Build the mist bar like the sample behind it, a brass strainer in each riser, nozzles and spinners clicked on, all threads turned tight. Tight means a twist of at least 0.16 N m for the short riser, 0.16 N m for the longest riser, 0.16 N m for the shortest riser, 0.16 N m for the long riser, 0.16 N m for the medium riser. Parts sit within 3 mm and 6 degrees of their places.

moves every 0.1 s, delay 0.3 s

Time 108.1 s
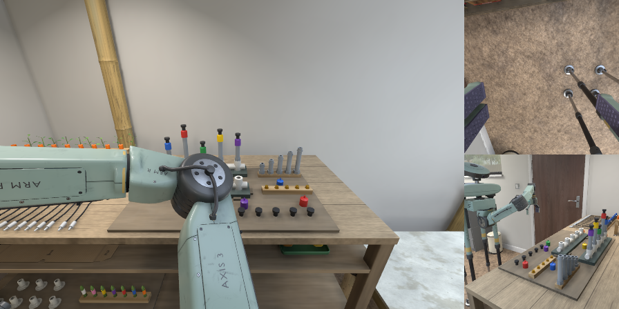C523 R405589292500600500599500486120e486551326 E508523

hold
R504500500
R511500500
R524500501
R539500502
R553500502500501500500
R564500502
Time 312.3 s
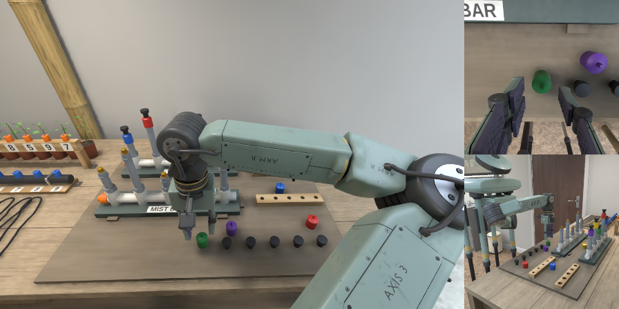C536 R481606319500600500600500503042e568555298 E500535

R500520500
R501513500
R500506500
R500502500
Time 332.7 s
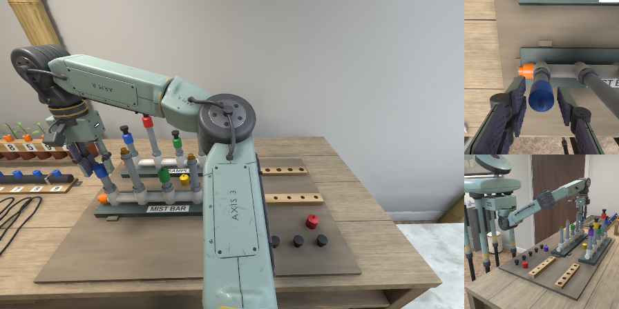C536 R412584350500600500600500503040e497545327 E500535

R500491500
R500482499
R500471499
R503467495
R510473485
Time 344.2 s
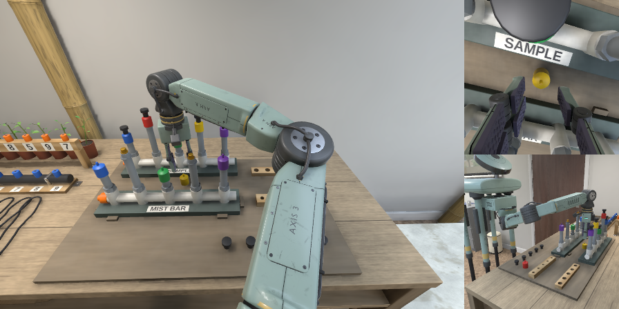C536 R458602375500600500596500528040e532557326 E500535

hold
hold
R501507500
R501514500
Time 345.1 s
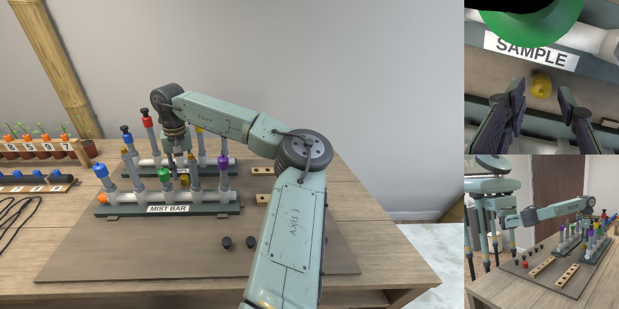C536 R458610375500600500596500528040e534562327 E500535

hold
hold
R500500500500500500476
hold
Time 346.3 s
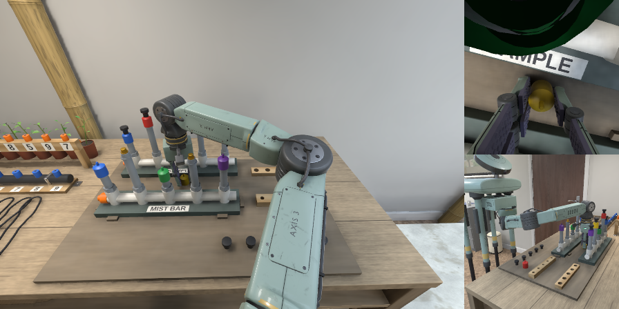C536 R459616375500600500596500528027e535565328 E500535

hold
hold
R500493500
R500485500
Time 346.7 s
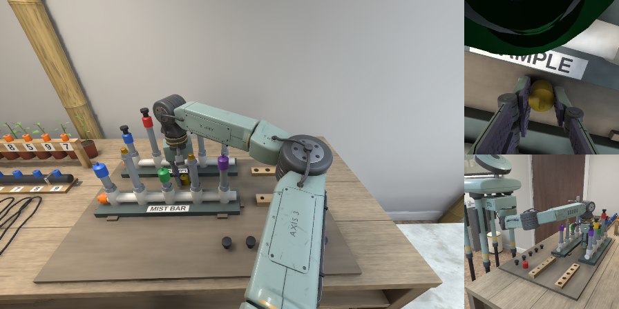C536 R459616375500600500596500528027e535565328 E500535

R500471500
R500458500
R502445499500502500500
R505436498500505500500
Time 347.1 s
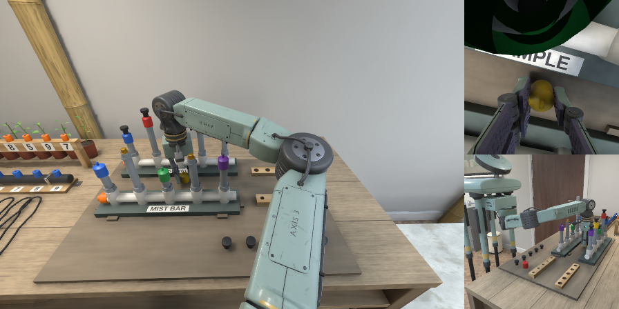C536 R459610375500600500596500528027e534562327 E500535

R513436495500508500500
R520439490500511500500
R525444479500513500500
R525454467499512499500
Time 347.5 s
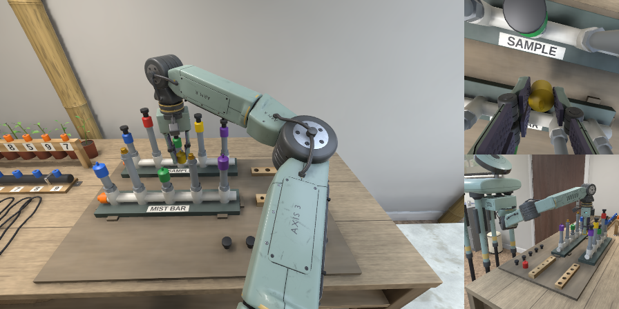C536 R460589374500600500597500524027e532554325 E500535

R521467459499510499500e523478473
R515480457499507499500
R509495466
R506505477
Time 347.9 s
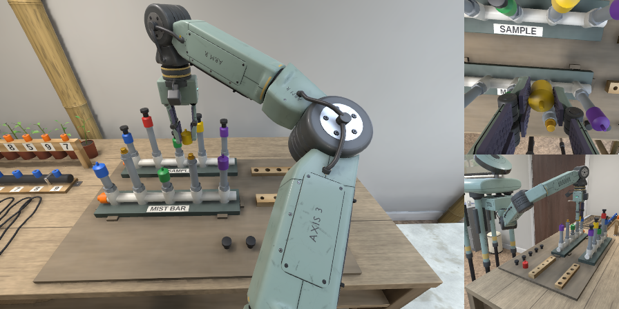C536 R470567364500600501600500507027e537542317 E500535

R503510489
R501509496
hold
R500502500
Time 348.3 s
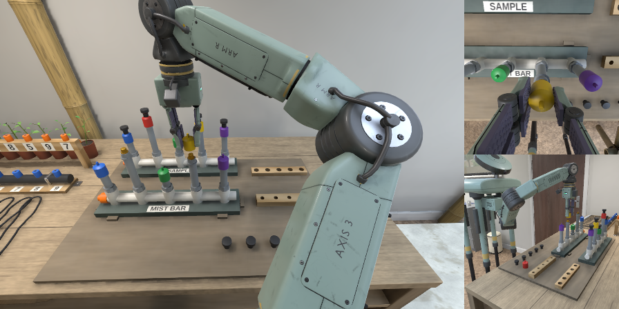C536 R474565351501600500600499503027e545538309 E500535

hold
hold
R500505501
R500510501
R500512501500500501500
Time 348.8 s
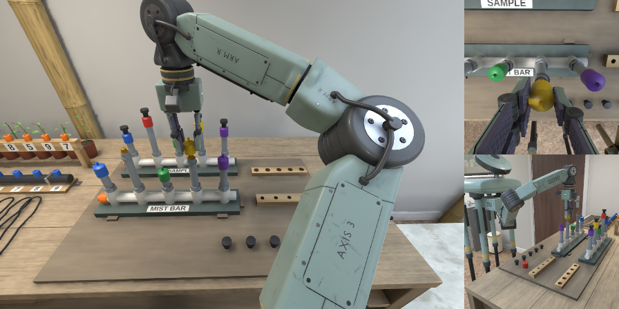C536 R474567351500600500600500503027e546539309 E500535

R500512500
R500510500
R500508500
R500508500
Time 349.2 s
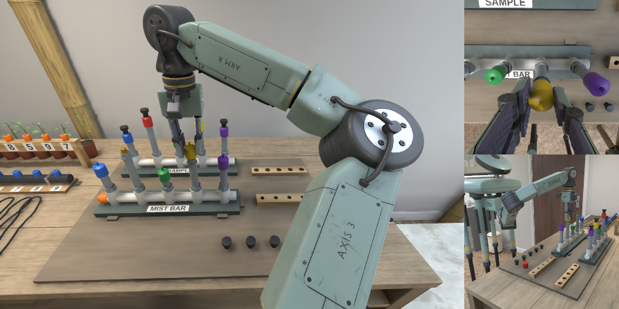C536 R474571351500600500600500503027e547541310 E500535

R500510500
R500510500
R500512500
R500514500
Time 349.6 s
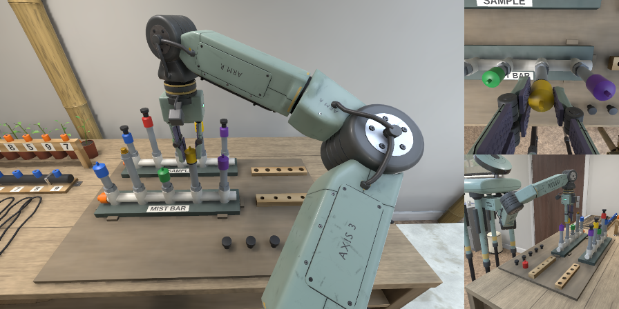C536 R474573351500600500600500503027e548543310 E500535

R500513500
R500514500
hold
hold
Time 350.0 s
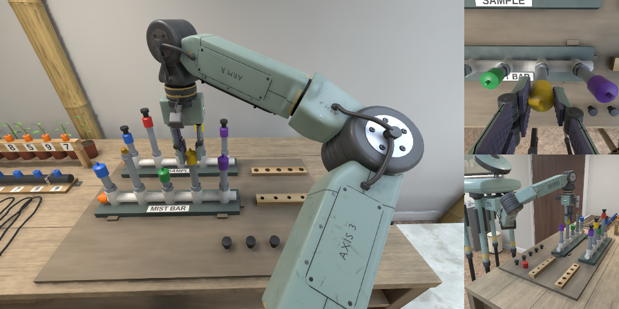C536 R474575352500600501600500503027e549543310 E500535

R500508500
R500503500
R500500500
R500498500
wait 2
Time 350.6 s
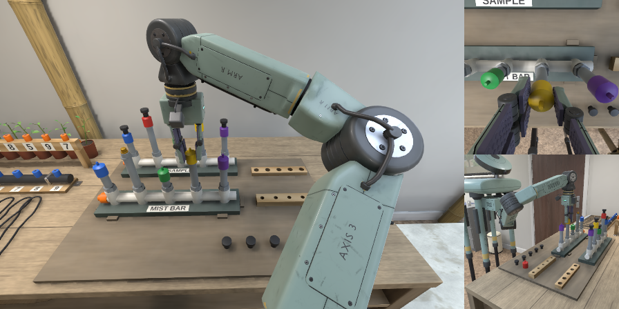C536 R474574351500600500600500503027e549543310 E500535

R500500500
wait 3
R500500500500500500513
hold
hold
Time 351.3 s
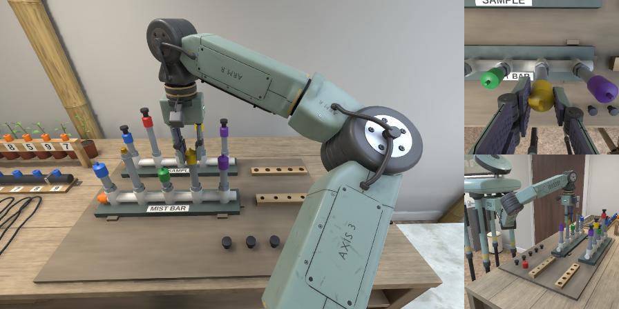C536 R474574351500600500600500503027e549543310 E500535

hold
hold
hold
R500497500
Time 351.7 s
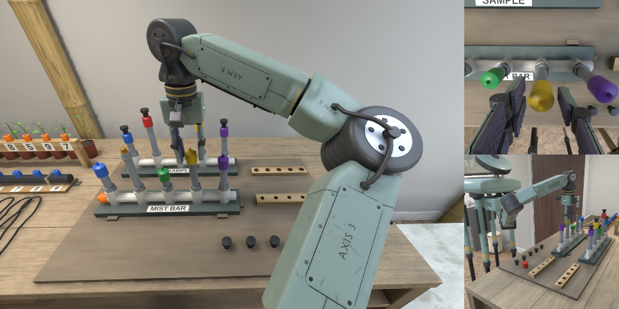C536 R474574351500600500600500503040e549543310 E500535

R500491500
R500482500
R500471499
R504467496
R513472491
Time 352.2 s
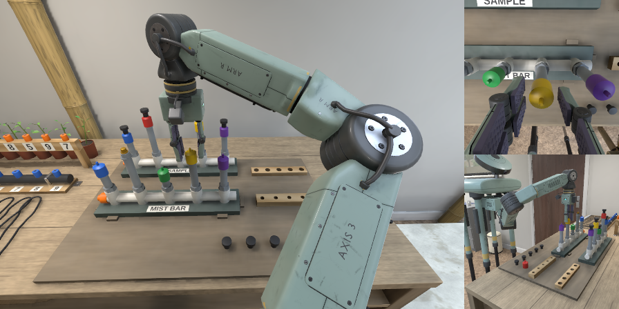C536 R474572351500600500600500503040e548543310 E500535

R524486484
R534503476
R542516470e542515471
R548525468e547522466
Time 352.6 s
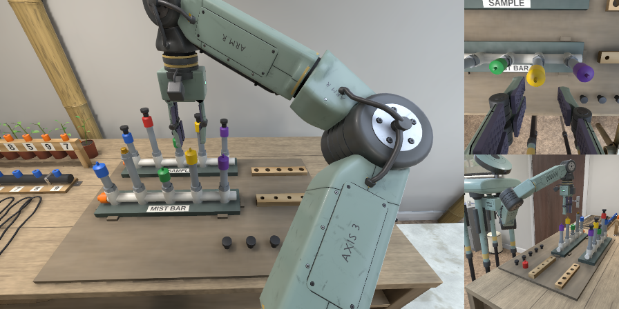C536 R479560348499600500600501503040e549538306 E500535

R550530469e546526463
R550532474e542520453
R552534478e537514445
R554534484e532514443
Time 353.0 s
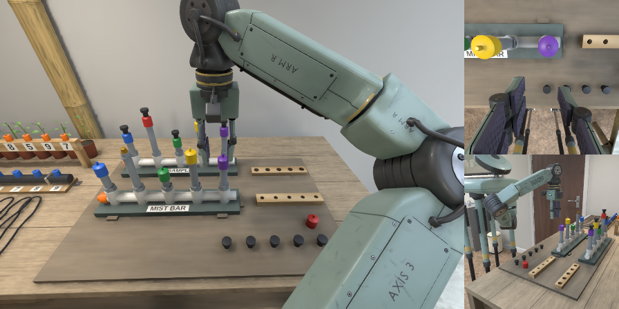C536 R495567337499600501600501503040e563544297 E500535

R556533490e525512444
R557533497e520515451
R555531502500500499500e513510458
R554531507e509511467
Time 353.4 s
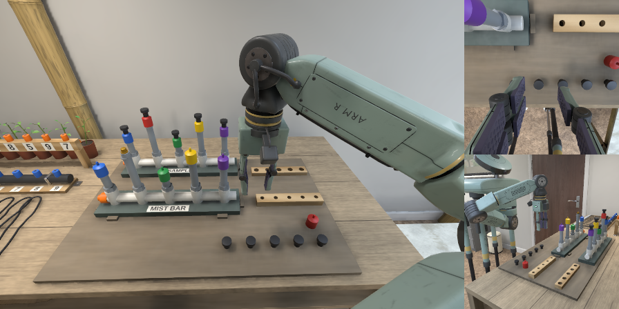C536 R516581329499600500600501503040e579551276 E500535

R554530509e509518475
R548527509e508521484
R537522507
R527518505
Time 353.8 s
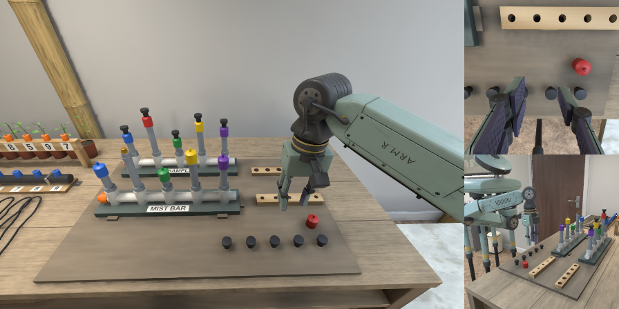C536 R540594330499600500600501503040e585557257 E500535

R517514504
R508510502
R502506501
hold
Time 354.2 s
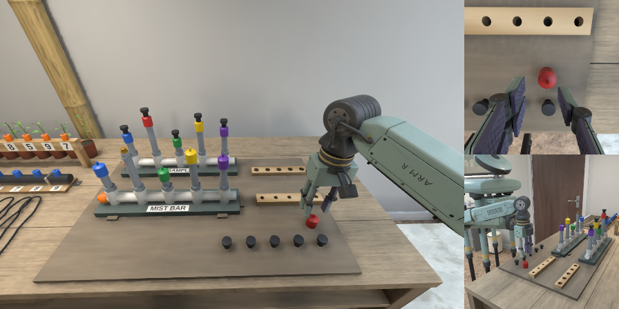C536 R554603332499600500600501503040e588564252 E500535

hold
R500500500
hold
R500503500
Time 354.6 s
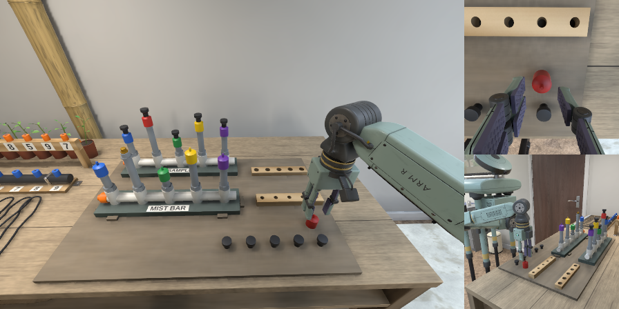C536 R555605333500600500600500503040e588566252 E500535

R500508501
R500515501
R500521500
R500524500
R500519500
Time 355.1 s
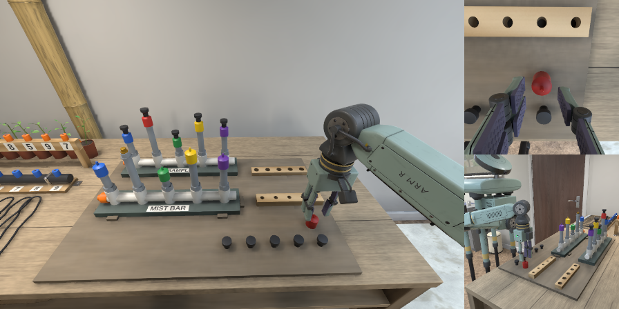C536 R555607333500600500600500503040e589567252 E500535

R500510500
R500504500
hold
hold
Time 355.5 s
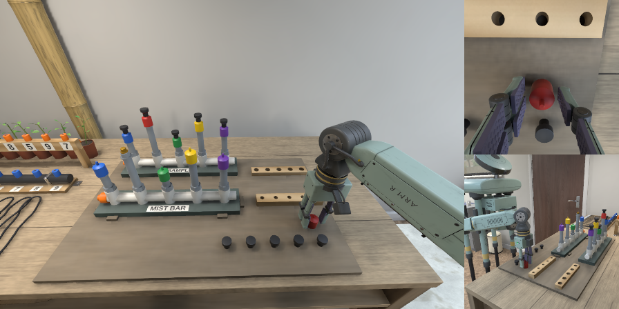C536 R555616333500600500600500503040e589571251 E500535

R500500500500500500476
hold
hold
hold
hold
